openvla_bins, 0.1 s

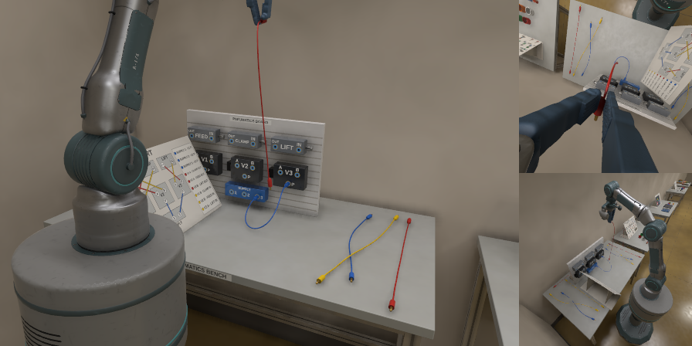R 0 -442 1112, 23 90 36, -91 7 41, 9. Base. Camera 593, 3 -95 -31

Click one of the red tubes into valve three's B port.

111 138 132 128 128 131 20 128 128 128
